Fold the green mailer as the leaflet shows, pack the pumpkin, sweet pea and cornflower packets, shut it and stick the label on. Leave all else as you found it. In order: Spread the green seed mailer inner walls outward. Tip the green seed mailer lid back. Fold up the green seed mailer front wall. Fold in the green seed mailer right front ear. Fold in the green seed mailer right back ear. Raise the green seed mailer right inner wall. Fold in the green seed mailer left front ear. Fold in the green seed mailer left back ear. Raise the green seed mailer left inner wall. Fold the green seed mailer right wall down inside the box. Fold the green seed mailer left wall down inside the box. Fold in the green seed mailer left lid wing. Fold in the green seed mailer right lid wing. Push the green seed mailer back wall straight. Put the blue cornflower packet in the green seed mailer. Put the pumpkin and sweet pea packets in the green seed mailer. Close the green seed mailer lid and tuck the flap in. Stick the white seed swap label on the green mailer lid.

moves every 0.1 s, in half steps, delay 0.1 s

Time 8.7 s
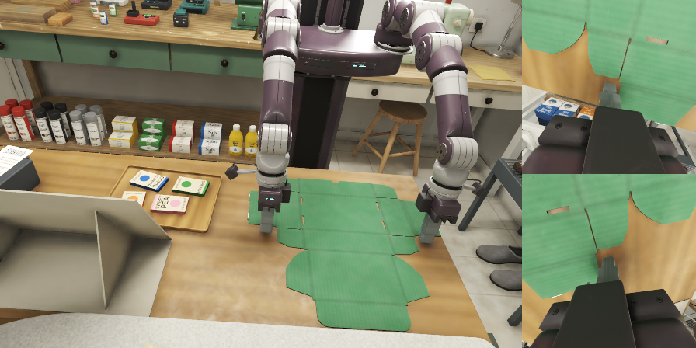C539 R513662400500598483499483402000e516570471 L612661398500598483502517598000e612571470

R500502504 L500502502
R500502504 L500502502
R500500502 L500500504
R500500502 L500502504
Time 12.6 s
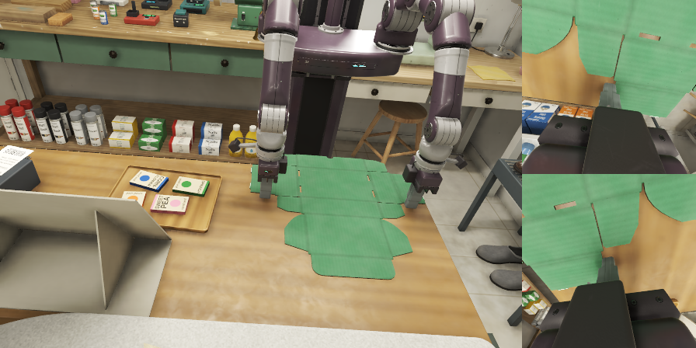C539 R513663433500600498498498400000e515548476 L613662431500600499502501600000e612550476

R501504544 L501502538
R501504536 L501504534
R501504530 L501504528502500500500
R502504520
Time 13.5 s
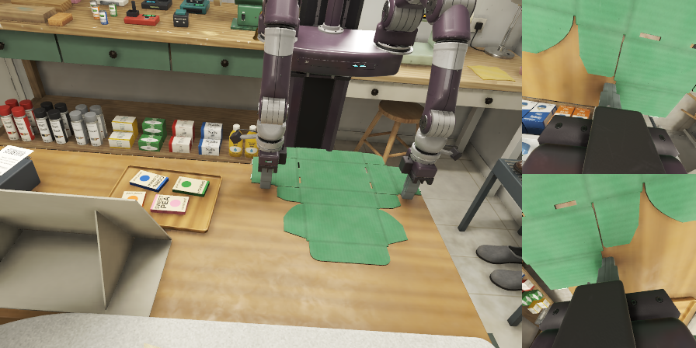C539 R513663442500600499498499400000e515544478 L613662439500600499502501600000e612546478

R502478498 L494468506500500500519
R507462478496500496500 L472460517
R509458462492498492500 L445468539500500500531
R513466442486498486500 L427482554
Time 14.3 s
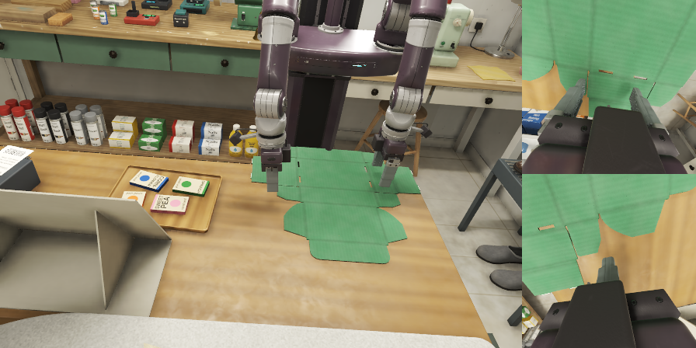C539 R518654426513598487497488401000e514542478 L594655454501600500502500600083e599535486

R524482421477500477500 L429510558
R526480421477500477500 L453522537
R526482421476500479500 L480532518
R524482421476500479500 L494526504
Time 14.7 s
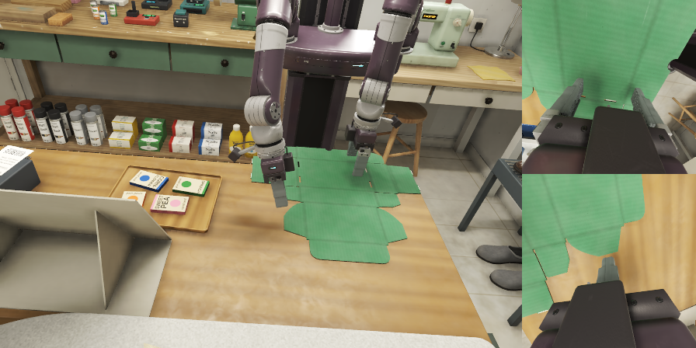C539 R523650409528592472494473404000e512549476 L579657466501600499502501600090e588535490

R524482421477500477500 L500514502
R522482429478500479500 L500508502
R517484440480500484500 L500508502
R513486454484502486500 L500508502
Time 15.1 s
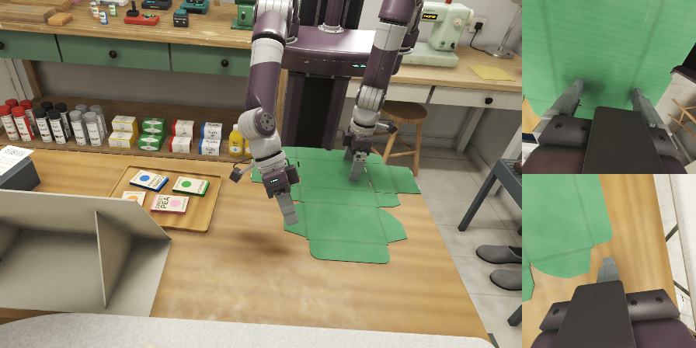C539 R528648392541582459489460409000e510561473 L579662466500600500502500600090e587538489

R511492468488502490500
R508506484 L500508502494502504500
R506520496 L500508502486502508500
R508530500 L500508502478500509500
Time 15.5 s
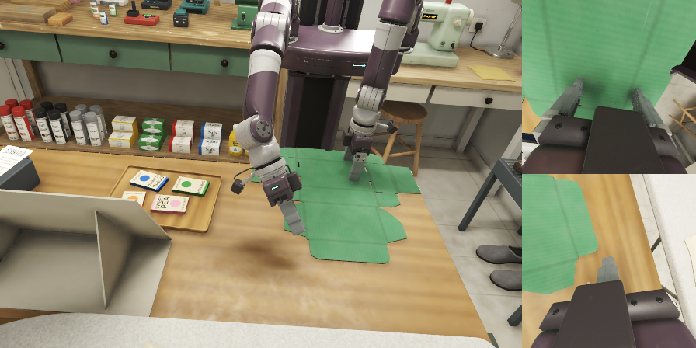C539 R530647385546575453486454412000e510569472 L578662466499600498502502600090e587538489

R508534500 L500508502476500509500
R506534500 L500508500478500509500
R508526500 L500508502482500508500
R518514498 L500508500490500506500
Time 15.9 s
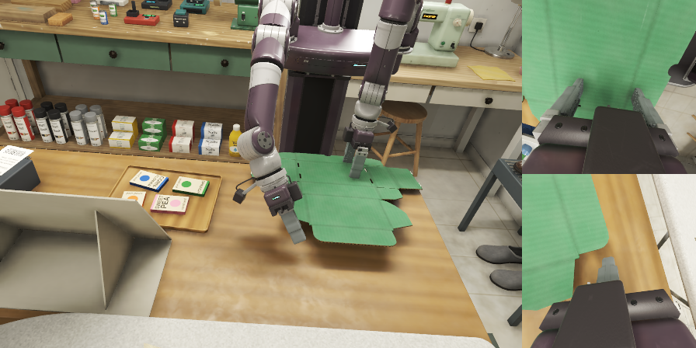C539 R531654385547575453485454412000e511576472 L578661466492598480502520598090e588537492

R526504499
R530498499
R528498501 L500508500504498500500
R518498500 L500508500510498496500
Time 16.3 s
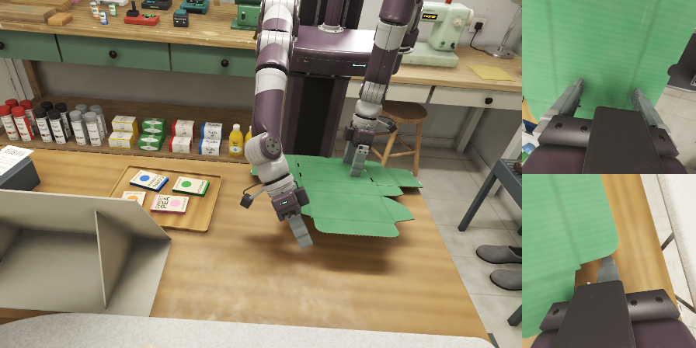C539 R536656385546575453485454413000e513578472 L578661466490596475502525597090e589537493

L500510500518498492500
R502498502 L500512500524500491500
L500514502526500491500
L500516502524500491500
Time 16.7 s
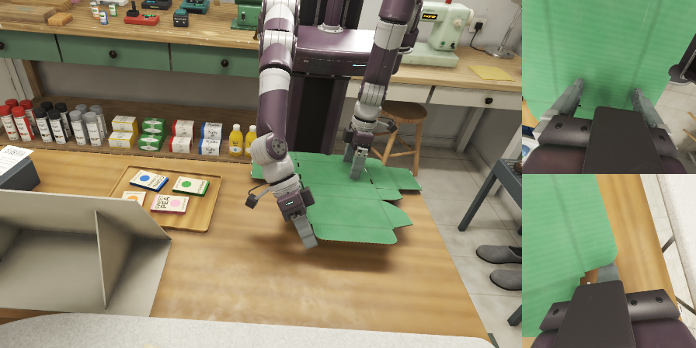C539 R538656385546575452485454413000e515578472 L578662466495599488502512599090e588537490

R502496502 L500518502520500492500
R504482508504498496500 L500518502512500496500
R508468516508496492500
R509452526512492490500
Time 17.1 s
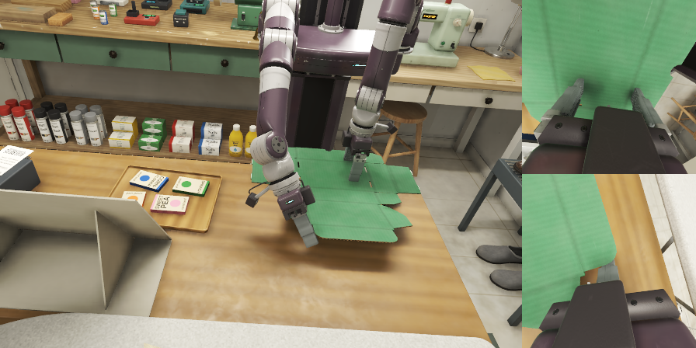C539 R539654385547575453485455412000e514576472 L578662466501600501502499600089e587539488

R513438536518490488500
R513432548520492490500
R513434556522492495500
R512440564524490497500
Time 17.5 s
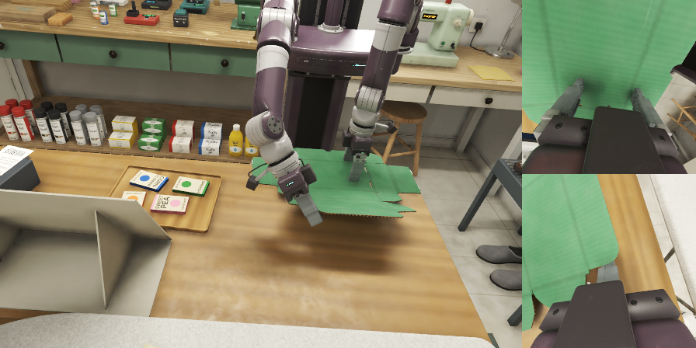C539 R540642392555575464487466407000e513563473 L578662466501600500501500600089e587539488

R512446568524490499500
R512452572522492501500
R512456576522492503500
R510462580522492505500 L500518506
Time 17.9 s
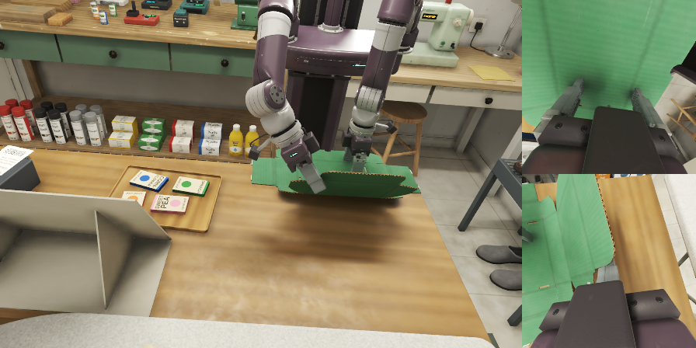C539 R541630406557579479491480402000e513546476 L578662465501600500500500600089e587539488

R508468582520494508500
R506472584520494512500
R504476586520494514500
R502482586516496516500
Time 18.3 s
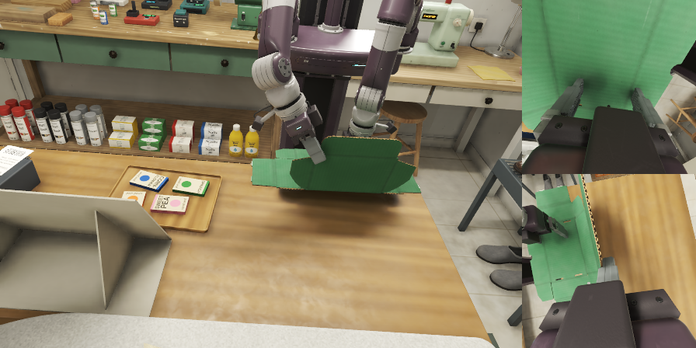C539 R542622423553584492496493400000e514532483 L578662465501600500499500600089e587539488

R502486582508498516500
R502490578506498516500
R502496572506500516500
R503500558506500512500
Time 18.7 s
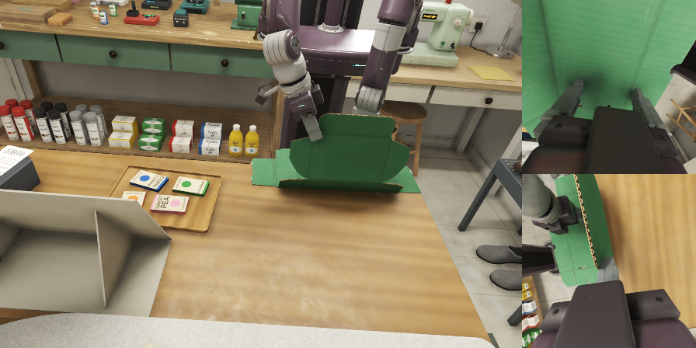C539 R541618439544590497498498400000e517520493 L578662465501600500500500600089e587539488

R501504544506500510500
R496504512504500504500
R484500488504500498500
R458490489504500502500
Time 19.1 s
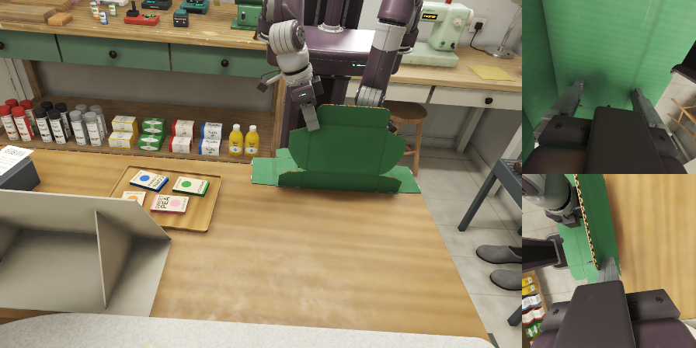C539 R540617447539592497498498400000e518515498 L578662466501600500501500600089e587539488

R440484509504500510500
R457496547503502522500
R484512576501502532500
R502520592501500538500
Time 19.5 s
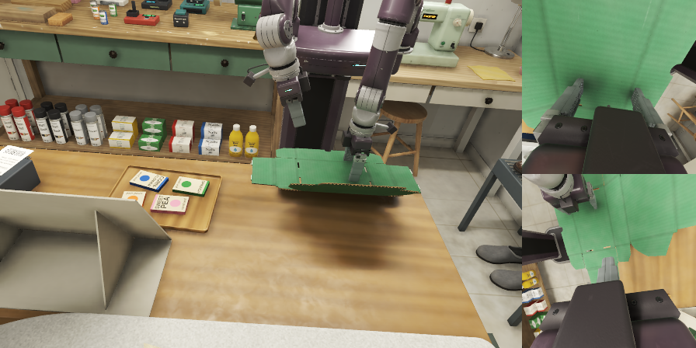C539 R531616450533594499497500400000e515513500 L578662466501600500501500600089e587539488

R506524592503500538500
R514542584503500534500
R526562573501500528500
R535576553502500516500
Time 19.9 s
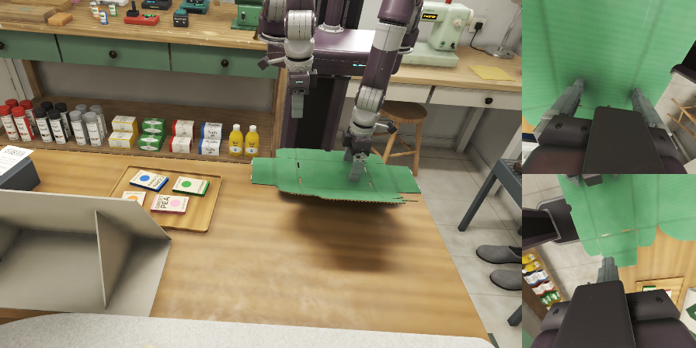C539 R532622469507600500497500400000e523507509 L578662466501600500501500600089e587539488

R539580533
R532566519
R522546511
R512522504 L500510506
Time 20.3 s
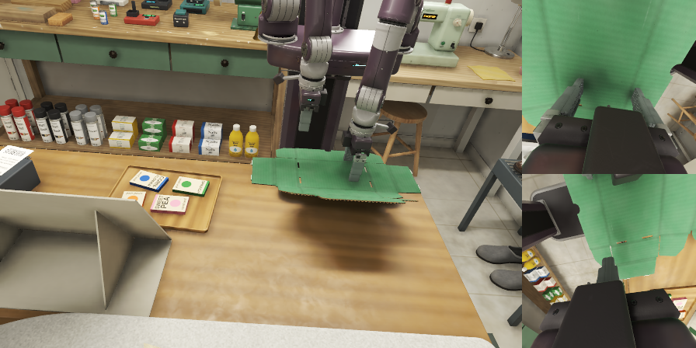C539 R540638477499600500497500400000e532516503 L578662466501600500501500600089e587539488

L500502506
L500492506
L500480502504502500473
L498468486500502500500
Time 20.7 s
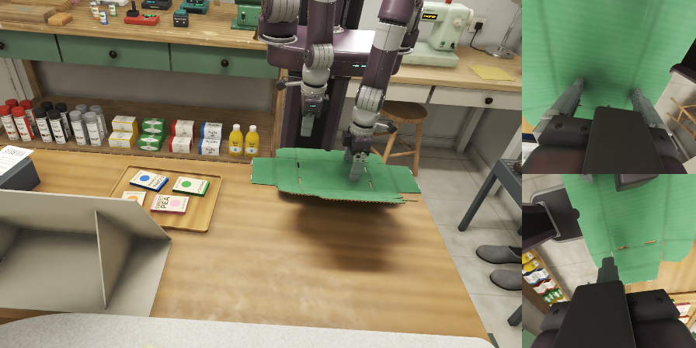C539 R541641478500600500497500400000e534518502 L578661466501600501502498600090e587538488

L497466468498502502460
L497476458498500502473
L499486458
L499494474498500500500
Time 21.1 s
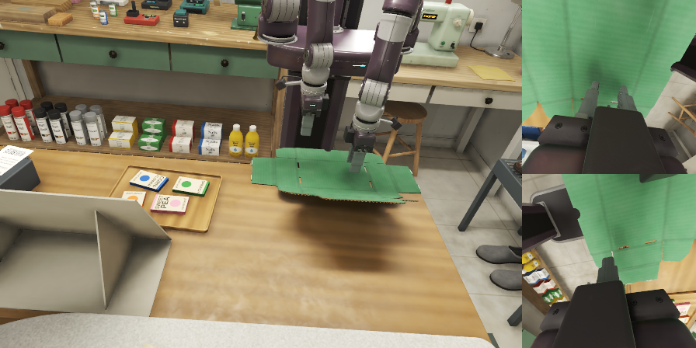C539 R541640478500600500497500400000e534517502 L578655460500600501503499600036e588535488

R500500502
hold
hold
hold
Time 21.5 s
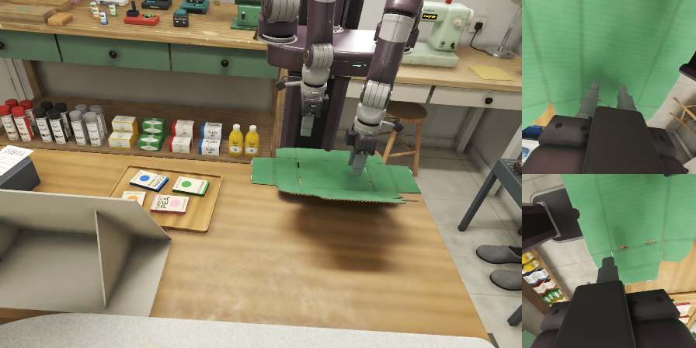C539 R541641478500600500497500400000e534517502 L578654456500600500503500600036e589535487

hold
L500500500
L500500500
hold
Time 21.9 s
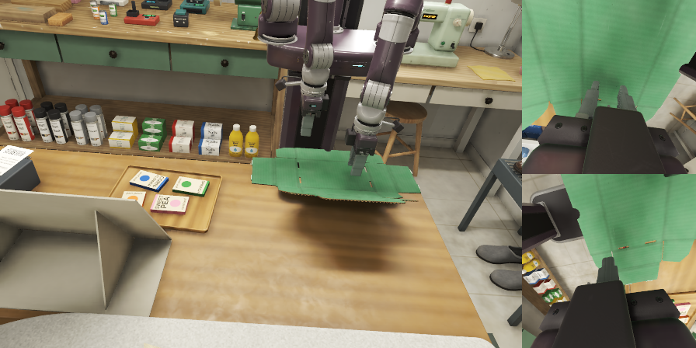C539 R541641478500600500497500400000e534517502 L578655456500600500503500600036e589535487

hold
B496500500
B483501499
B468503498
B459503498
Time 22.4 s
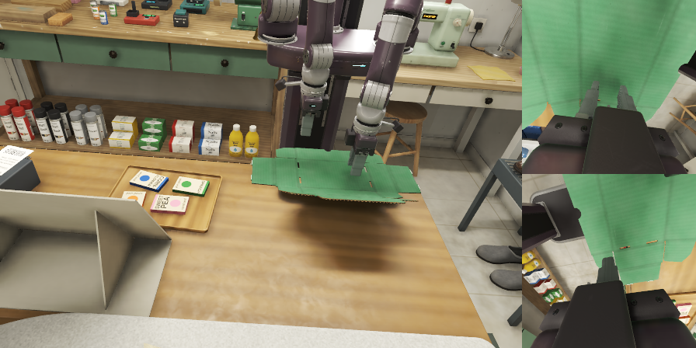C539 R541641479500600501497501400000e534517505 L578655458500600501503499600036e589535490

B459503499
B469502499
B486501499
hold
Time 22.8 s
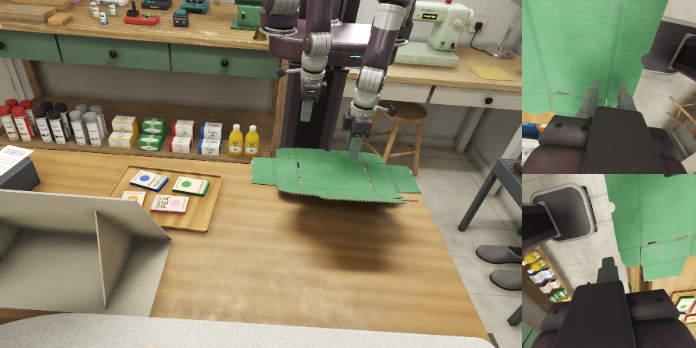C539 R542640499500600499497499400000e535517521 L579654477500600499503501600036e590535506

hold
L500502498
hold
hold
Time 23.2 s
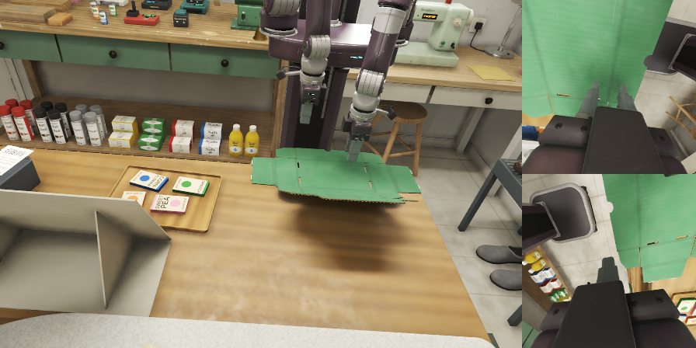C539 R542641496500600501497501400000e535518521 L579655474500600500503500600036e590535506

hold
hold
hold
hold
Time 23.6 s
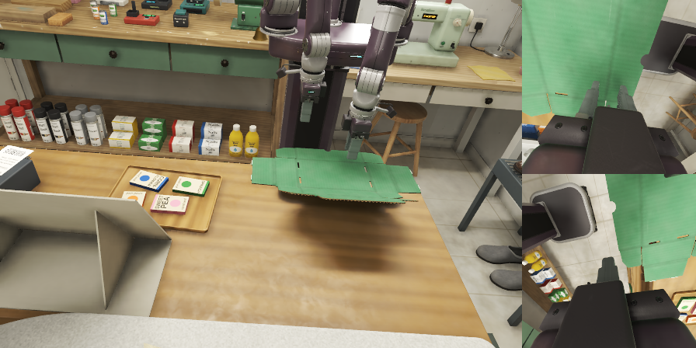C539 R542641498500600500497500400000e535518521 L579655476500600500503500600036e590535507

L500498488
R502500504498500500500 L499498470
R514508502492500498500 L497500446500498500500
R530518503486500496500 L495502428500496500500
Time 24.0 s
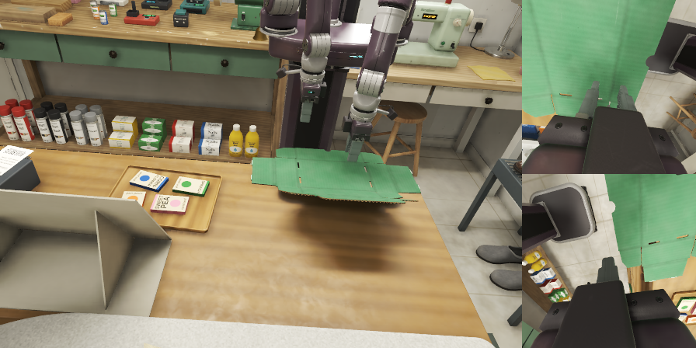C539 R542641498500600500497500400000e535518521 L579655472500600500503500600036e590537505

R548528503478500492500 L495506422
R564538505470498485500 L497510428498498500500
R572542507468498481500 L499518452498498500500
R578540509468498477500e556550499 L498524480
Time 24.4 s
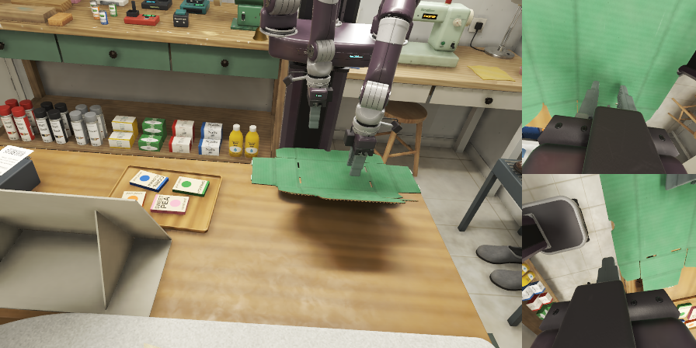C539 R552647498507599485497485401000e542522522 L578657456500600501501499600036e591546499

R578540509468496473500 L498520496
R574542507470494473500 L500512500
R556552497478494478500 L500510500
R536558485484496486500 L500510500
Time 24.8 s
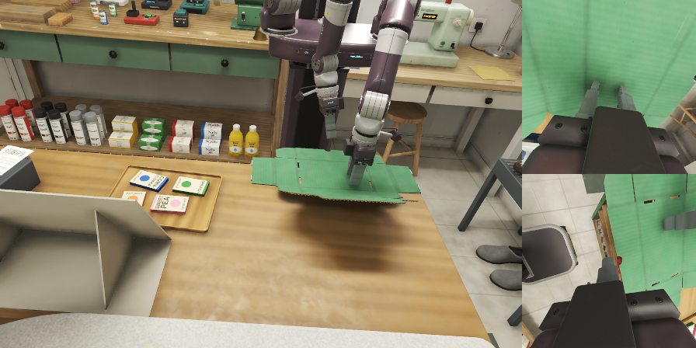C539 R568657499523590464495464407000e554535522 L578661453500600500501500600036e591551497

R516558476 L498510500
R503548472496502498500 L500514502
R498522474
R498494480 L500516502
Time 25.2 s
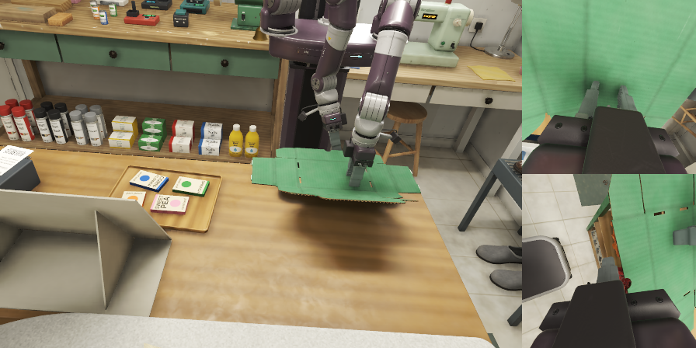C539 R573669494529586458493458410000e557549518 L578662453500600500501500600036e591552497

R498476488498500502500
R498470492
R500462488
R500454480
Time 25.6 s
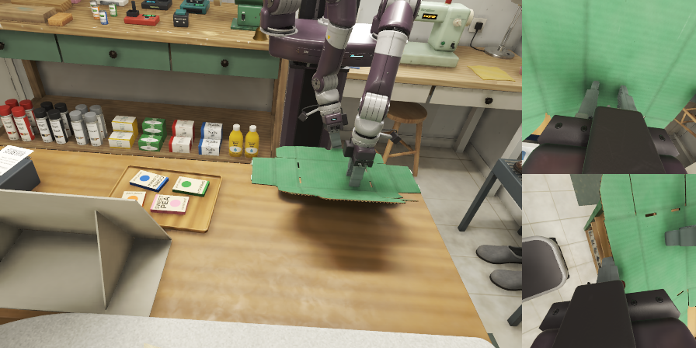C539 R573666492528586457494457410000e556546518 L578662453500600500501500600036e591553497

R501450466498502500500
R501452456498502502500
R501460444496502502500 L500516504
R503472438496502502500
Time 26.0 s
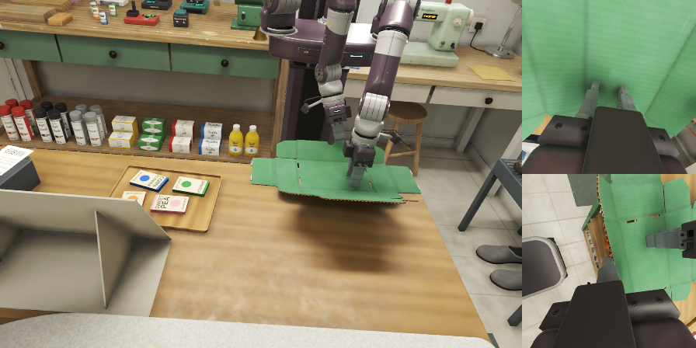C539 R573656487527586457494457410000e552537519 L578662453500600500501500600036e591553497

R503490438498502504500
R501504440
R501512452496500502500
R501510466
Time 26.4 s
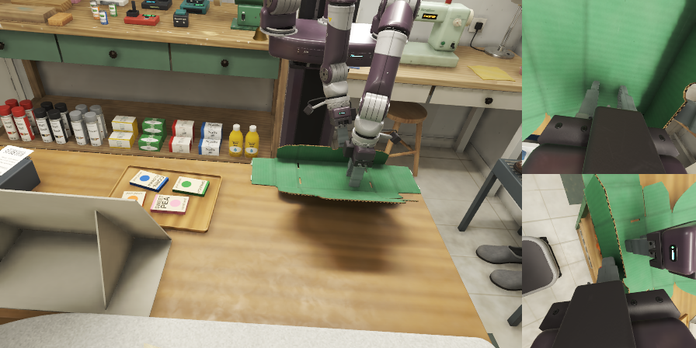C539 R573653475524586456494456410000e550536516 L578662453500600500501500600036e591553497

R498494486
R492474504
R476462520502502502500
R456458527508502508500
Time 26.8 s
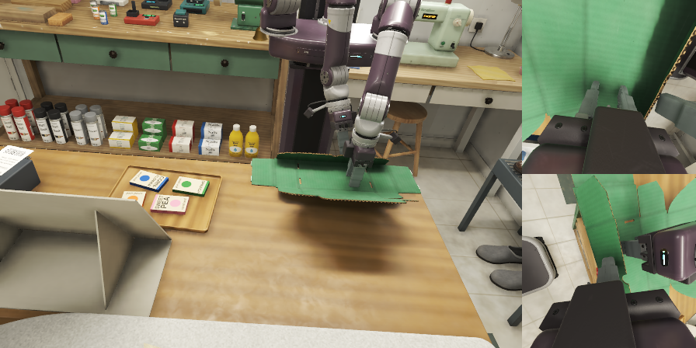C539 R572652472524586455495455411000e549536515 L578662452500600500501500600036e591553497

R429470529516502514500
R407484528522504518500
R397492530526504520500
R397492530530502521500
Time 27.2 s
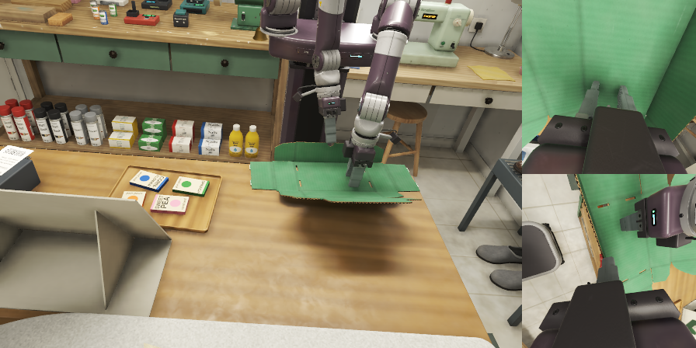C539 R558646478515592464497464407000e542526518 L577662452500600500501500600036e591553497

R399492530532502519500
R399492528530500515500
R404492526528500510500
R414494524526500506500
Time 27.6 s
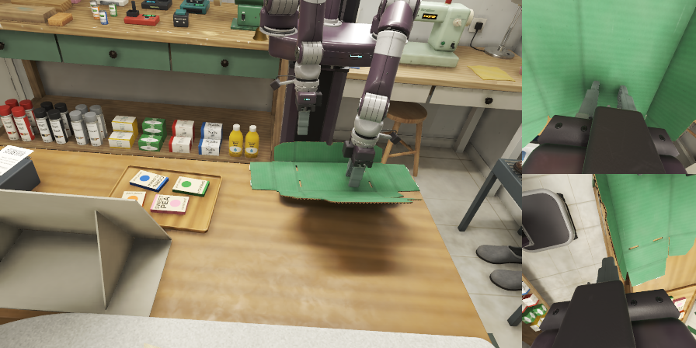C539 R537644485503599484499484401000e531521517 L577662452500600500501500600036e591553497

R436494519520500504500
R458496513514500504500
R480498508
R494498502504500502500
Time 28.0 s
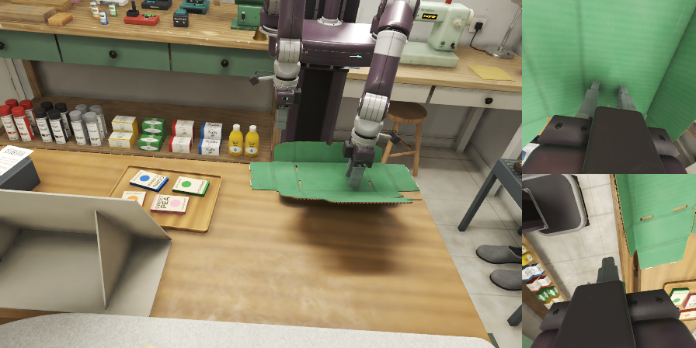C539 R523643489501600499500499400000e522520516 L577662452500600500501500600036e591553497

R500498502
hold
hold
hold
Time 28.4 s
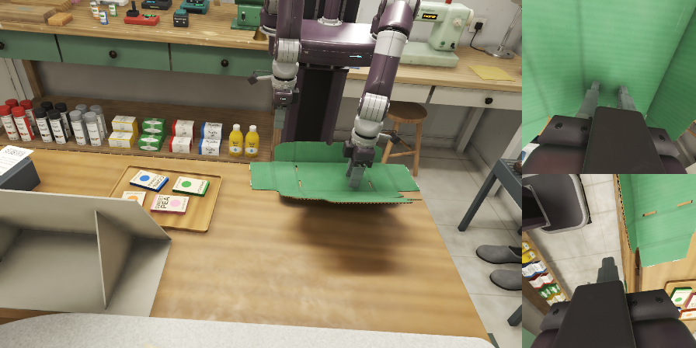C539 R522643489500600500500500400000e522520515 L577662452500600500501500600036e591553497

R498514492500498500500
R496532482500496500500 L502518506
R494544476500494500500
R494550474498492500500 L504520506
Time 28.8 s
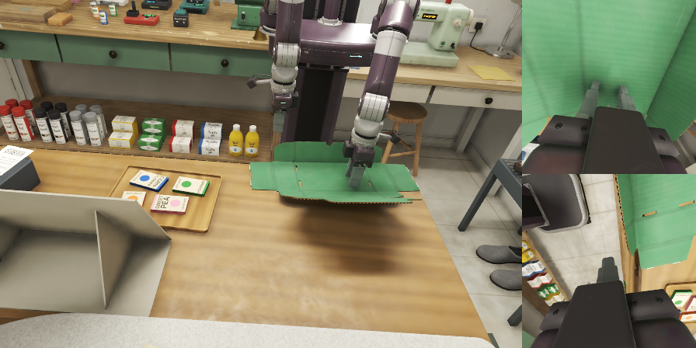C539 R522646487500600501501501400000e521524513 L577662452500600500501500600036e591553497

R496544474498492500500
R500534474498494500500
R506514478
R510496482500498500500
